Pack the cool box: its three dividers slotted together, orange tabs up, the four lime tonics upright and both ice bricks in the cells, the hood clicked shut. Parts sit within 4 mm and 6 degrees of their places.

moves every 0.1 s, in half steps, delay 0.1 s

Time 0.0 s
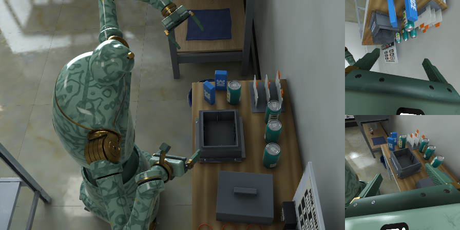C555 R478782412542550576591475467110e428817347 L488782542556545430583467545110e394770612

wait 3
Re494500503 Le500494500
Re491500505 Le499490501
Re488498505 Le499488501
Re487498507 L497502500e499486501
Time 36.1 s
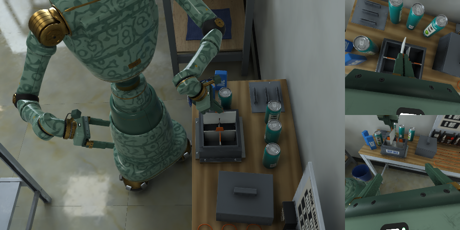C555 R415782431586550512527474407110e325783476 L514803464556583499499500400002e510760531

L500532500
L500536500
L499542501
L499546501
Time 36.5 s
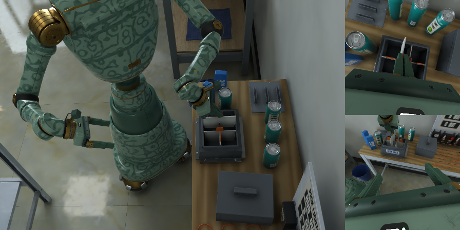C555 R415782431586550512527474407110e325783476 L514811464556583500499500400002e509763532

L499546501
L499542501
L500532500
L500520500
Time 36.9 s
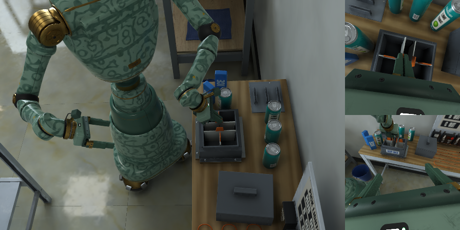C555 R415782431586550512527474407110e325783476 L514821464556583499499500400002e506766533

L499510501
L499504501500500503500
hold
hold
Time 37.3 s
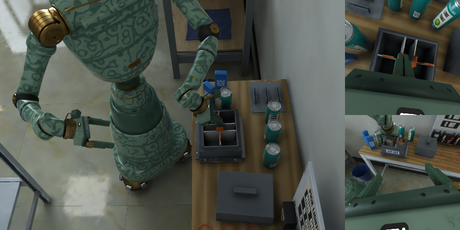C555 R415782431586550512527474407110e325783476 L514823464556583499499500400002e506767533

L500500503501500501511
hold
L500500500
L500500500
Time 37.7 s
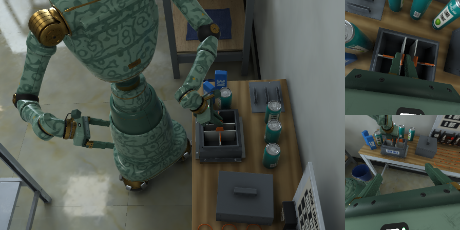C555 R415782431586550512527474407110e325783476 L514823465556583500499500400013e506767533

L500498500
L499492501
L499482501
L497466500
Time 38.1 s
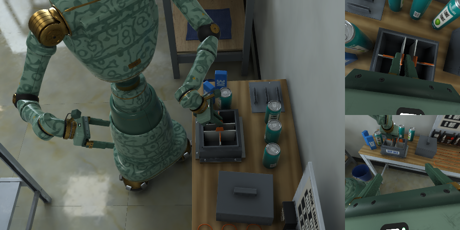C555 R415782431586550512527474407110e325783476 L513821464555583499499500400013e506767533

L496454501
L496452501
L500454500e512484495
L501464499e510484496
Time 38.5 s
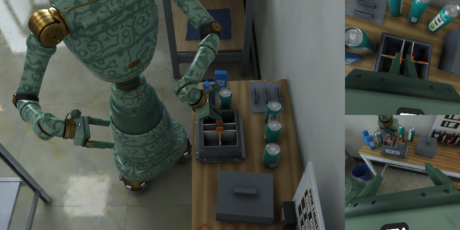C555 R415782431586550512527474407110e325783476 L513812465555583499498500400013e507765533

L500476500
L500486500
hold
hold
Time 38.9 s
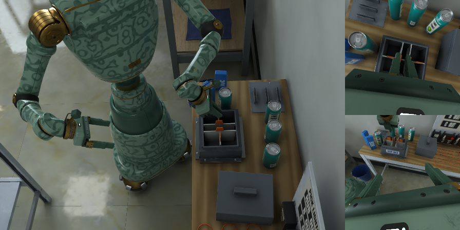C555 R415782431586550512527474407110e325783476 L513808464555583499499500400013e509763532

hold
B501498503
B504494510
B508488521
B512481533
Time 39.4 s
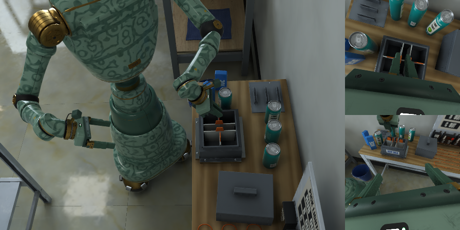C555 R416782430586550513529474408110e326783474 L514808465556583500500500400013e508763532

B516475544
B520470553
B523466561
L500500500 B526463568
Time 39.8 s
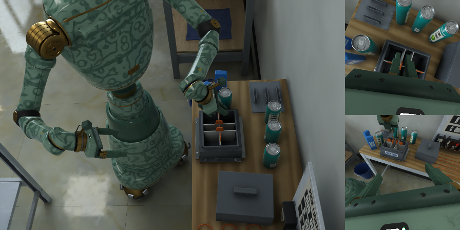C555 R427782421583550524540474412110e332783452 L519808467555583507513500401013e506763533

B529460573
B530457576
B530457577
B530457577
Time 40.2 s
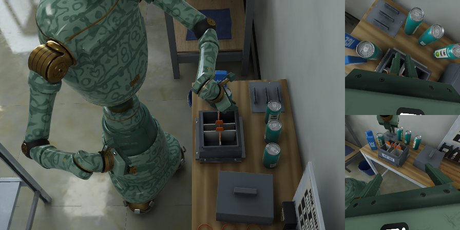C555 R449782407576550541558474423110e349783418 L529808473552583519534500406013e501763535

B529458575
B528461571
B526464565
B522467558
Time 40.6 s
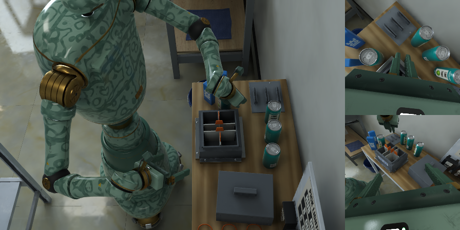C555 R474782399565550557574475438110e375783387 L537808481546583530554500416013e496763535

B518472549
B515478539
B511484528
B506490517
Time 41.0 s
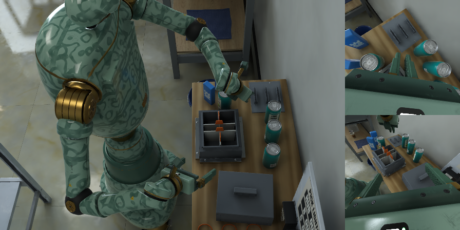C555 R492782397555550567583475450110e396783370 L542808488541583537566500425013e493763535

hold
hold
hold
hold
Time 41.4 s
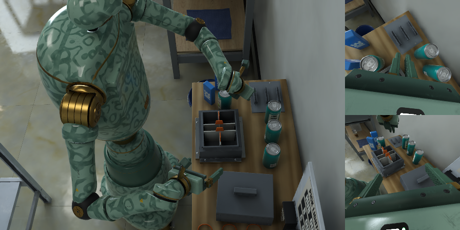C555 R495782397553550568584474453110e400783367 L542808489540583538569500427013e492763535

hold
hold
hold
L486500505499508501500
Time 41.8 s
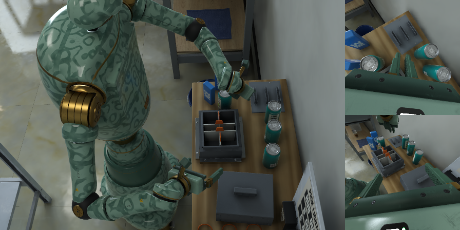C555 R495782397554550568584474453110e400783367 L542808489540583538569500427013e493763535

L471502510497520503500
L453506517498534504500
L437508520498544504540
L427508524498550504540
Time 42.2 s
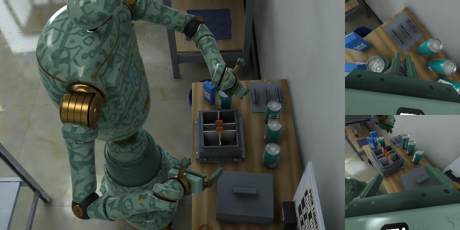C555 R495782397554550568584475453110e400783367 L536809491544584531557500418013e491765543

L423510526499554501540
L424510524500554500531
L428508523500550500500
L444506516500538497500
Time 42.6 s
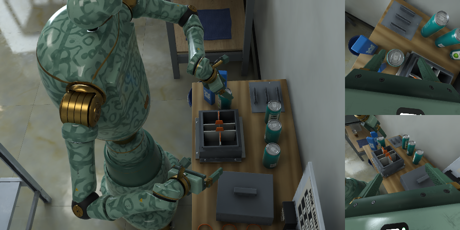C555 R495782397554550568584474453110e400783367 L520810496552585511521500402084e484767562

L461504511500524497500
L481502506500512500500
hold
hold
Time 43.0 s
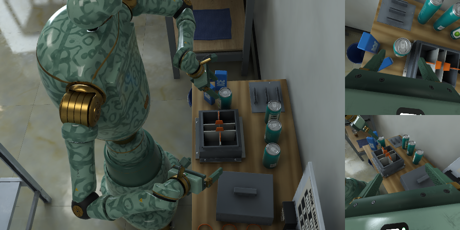C555 R495782397554550568584474453110e400783367 L512811499554584500500500400084e480766571

L500500500500500500500
hold
L500500500
L507510502
L515522502e503498500
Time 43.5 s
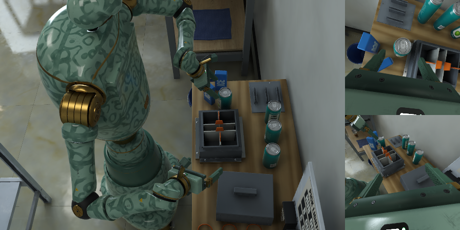C555 R495782397554550568584474453110e400783367 L512812499554584500500500400084e480766571

L524534502501500499500e501498499
L528540501500500497500e499502496
L527540500
L523538501
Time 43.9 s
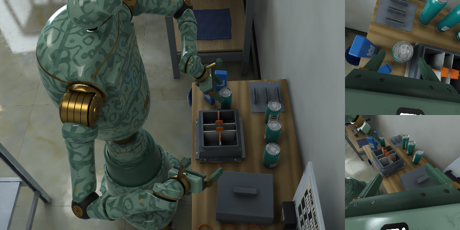C555 R495782397554550568584474453110e400783367 L518821499555583500500500400084e480766570

L518528502
L514520501
L507510499
L503504500
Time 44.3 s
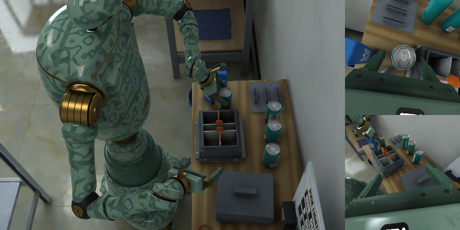C555 R495782397554550568584474453110e400783367 L521825499555583500500500400084e480767569

hold
hold
L500500500500500500460
L500500500500500500460
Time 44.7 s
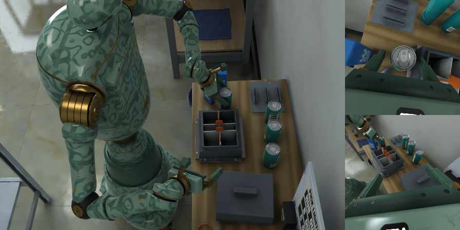C555 R495782397554550568584474453110e400783367 L521826499555583500500500400084e479767569

L500500500500500500460
L500500500500500500460
L500500500500500500490
L500500500500500500490
L499500501500500500490
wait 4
L500484500
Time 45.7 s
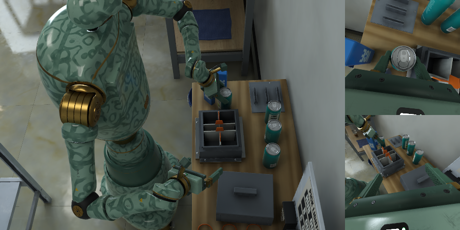C555 R495782397554550568584474453110e400783367 L522826499555583500500500400057e479767569

L499464499
L500438494
L500420489e523476495
L501410477e530474483
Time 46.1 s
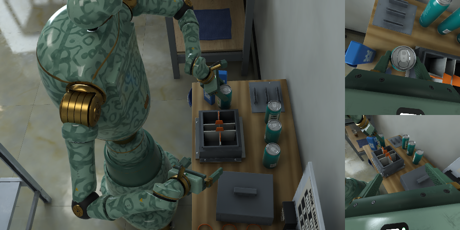C555 R495782397554550568584474453110e400783367 L521819499555584500500500400057e481766570

L501410463e535476467
L502416446500502500500
L502428435
L501448425500502500500
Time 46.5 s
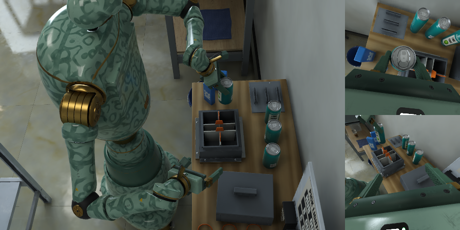C555 R495782397554550568584474453110e400783367 L521800491554584500500500400057e488760563

L500472421499504499500
L501488436
L502498458
L499500479
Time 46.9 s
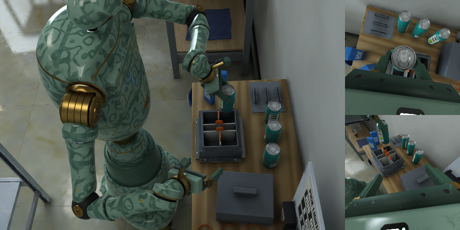C555 R495782397554550568584475453110e400783367 L522794475555584499498500400057e494759546

hold
hold
hold
L497510500500498500500
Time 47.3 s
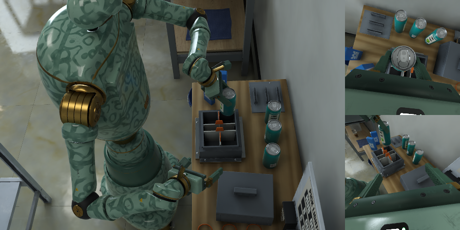C555 R495782397554550568584474453110e400783367 L522794473555584498498500400057e494759545

L497524500501496499500
L497538500501496499500
L499548499
L499556501
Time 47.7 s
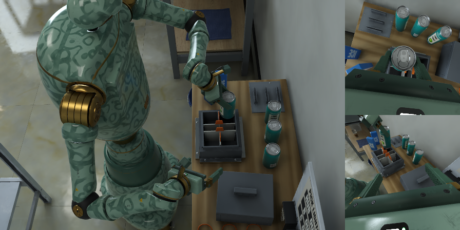C555 R495782397554550568584474453110e400783367 L522801473555584500500500400057e492762544

L499558501
L497558500
L497556500
L497548500e493510501
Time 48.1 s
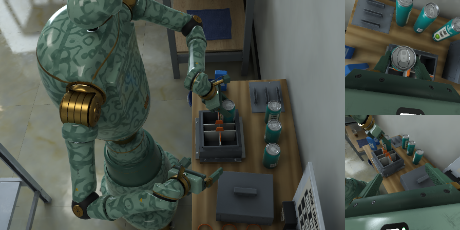C555 R495782397554550568584474453110e400783367 L522815473555583500500501400057e488768545

L497540500
L499526501
L499516501
L500506500
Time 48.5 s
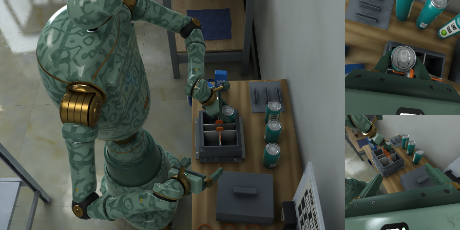C555 R495782397554550568584474453110e400783367 L522822473555584500500500400057e487769544

L500500500
hold
hold
L500502500500500500513
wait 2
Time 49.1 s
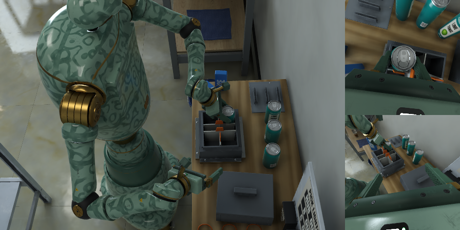C555 R495782397554550568584474453110e400783367 L522822473555583500500500400066e487770544

hold
L497492500
L496480501
L496460501
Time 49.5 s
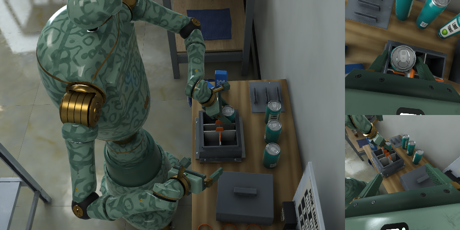C555 R495782397554550568584474453110e400783367 L522822473555584500500500400070e487770544

L494436500
L508436503500502500500e517474506
L534454507500508500500
L560478512500512500500
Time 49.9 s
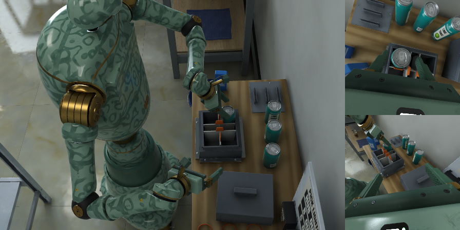C555 R495782397554550568584474453110e400783367 L522811473555583500499500400070e489767545

L580498518499514499500
L588506519499516496514
L590508520499518496500
L587508520500518497500
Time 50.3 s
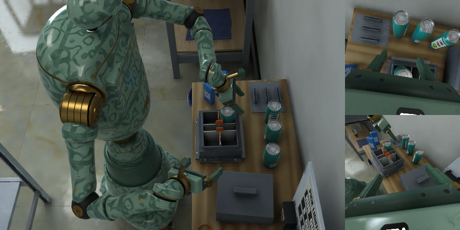C555 R495782397554550568584474453110e400783367 L538809476556583494489500401084e492761550

L583506519499516496500e511478509
L569506515499514496500
L549504512499510496500
L528502507500506497500
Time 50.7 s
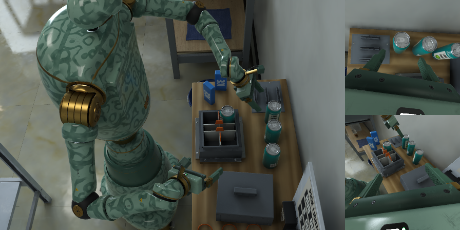C555 R495782397554550568584474453110e400783367 L555811480556582487477500403084e494757552

L511500503
hold
hold
L506512497
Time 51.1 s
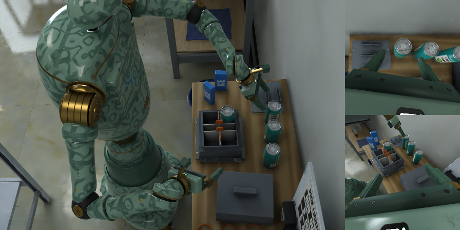C555 R495782397554550568584474453110e400783367 L559811481557581485474501403084e494756552

L516524496499500501500
L523534492
L529542493
L529542493499500499500
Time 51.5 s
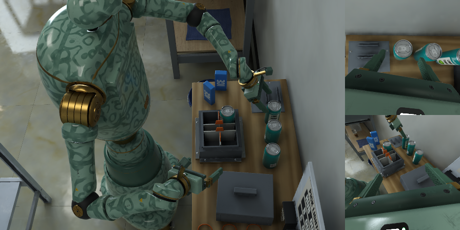C555 R495782397554550568584474453110e400783367 L563817480556581485474500403084e494758547

L526538492
L520528495
L513520496
L506512497
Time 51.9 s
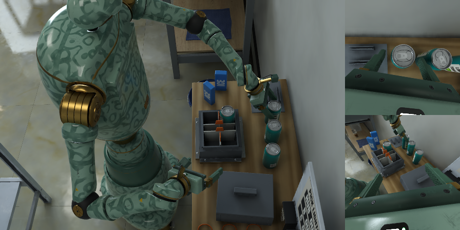C555 R495782397554550568584474453110e400783367 L568824479557581485475499403084e494760542

L501506499
hold
hold
L500498500500500500460
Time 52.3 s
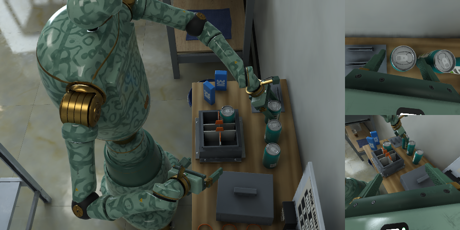C555 R495782397554550568584474453110e400783367 L569826478557581485475499403084e494761540

L500498500500500500460
L500498500500500500460
L500500500500500500490
L500500500500500500490
L500500500500500500490
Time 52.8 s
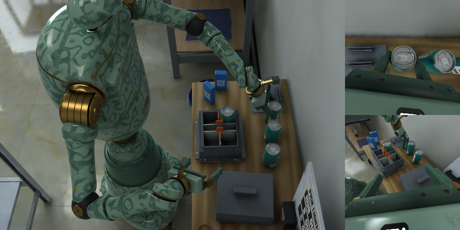C555 R495782397554550568584474453110e400783367 L569826478557581485474499403057e494761540

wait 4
L499482501
L497462500
L493434496e512472522
L481416488e515466522
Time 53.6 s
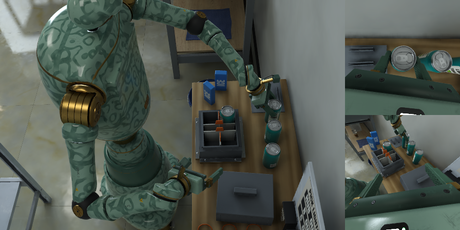C555 R495782397554550568584475453110e400783367 L569822478556581485474500403057e494760542

L463414477500496500500e512472516
L445422464500490500500e508482500
L432440454500488500500e506492483
L424454448500486500500e504498472
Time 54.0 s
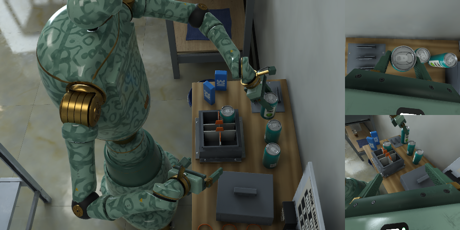C555 R495782397554550568584475453110e400783367 L561806474557581487478500403057e497754545

L418464448500486500500e503504462
L416466447500486500500e500504453
L417466446499486499500
L417466446499488499500
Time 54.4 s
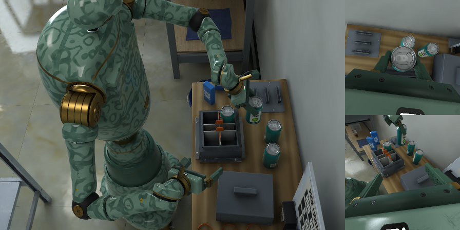C555 R495782397554550568584474453110e400783367 L544797463558581493488500401057e497754537

L418468448500488500500
L424470451501488499500
L442476461501490499500
L460482475499494499500
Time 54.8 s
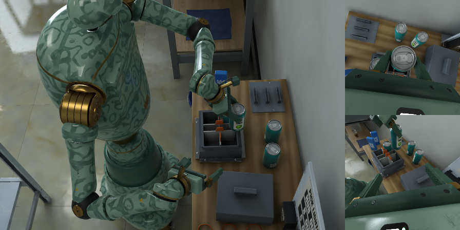C555 R495782397554550568584474453110e400783367 L527791452559581498497500400057e496755524

L479490487
hold
hold
hold
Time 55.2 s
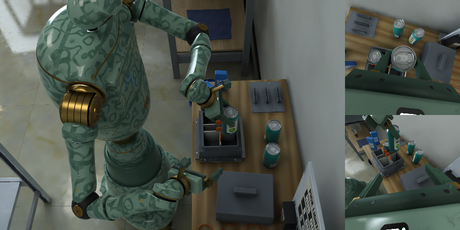C555 R495782397554550568584474453110e400783367 L522789448559581500500500400057e495755519

L497508500
L496522501
L497536503
L499546501
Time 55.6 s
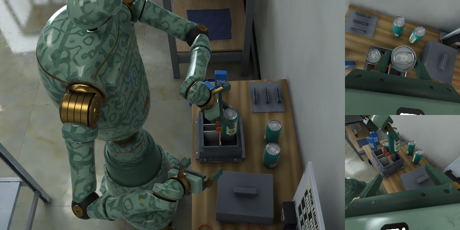C555 R495782397554550568584474453110e400783367 L522793448559581500500500400057e494757520

L499554501e491516503
L497556500e493514501
L499556501
L499556501
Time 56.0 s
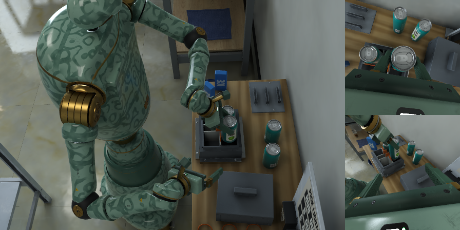C555 R495782397554550568584475453110e400783367 L522805448559581500500500400057e492761520

L499556501
L497554500
L497544500
L497534500
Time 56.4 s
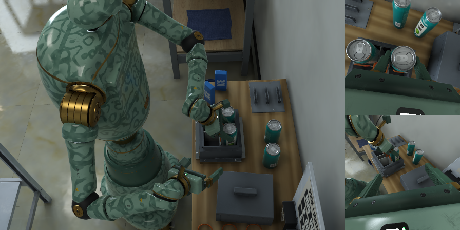C555 R495782397554550568584474453110e400783367 L522818448559581500500500400057e490765520

L497524500
L499516501
L499506501
hold
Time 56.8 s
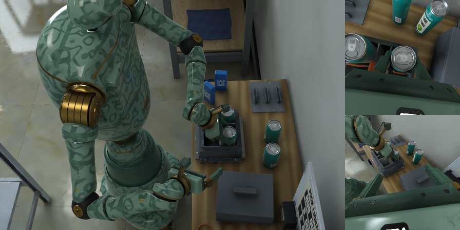C555 R495782397554550568584474453110e400783367 L522823448559581500500500400057e488767520

hold
L500502500501500501513
hold
hold
hold
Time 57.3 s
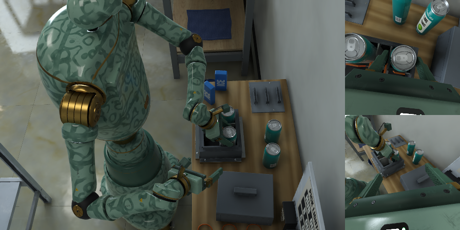C555 R495782397554550568584474453110e400783367 L522823448559581500500500400070e488767519

L499496501
L497486500e507492502
L496472501e508488503
L493448501e510486505
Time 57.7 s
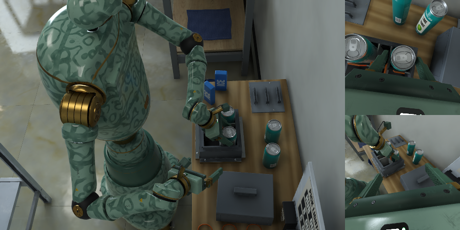C555 R495782397554550568584474453110e400783367 L521821448559581500500500400070e488766519

L499432501e514482506
L527444508500506500500e521474516
L560468518500512500500
L587490526500518500500
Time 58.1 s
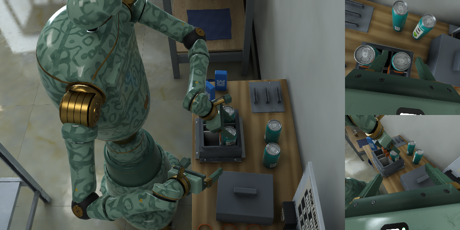C555 R495782397554550568584474453110e400783367 L525809449559581498496500400070e492762522

L601504529500522500514
L604510529500522500500
L595510526500520500500
L574508521499516499500e511480517
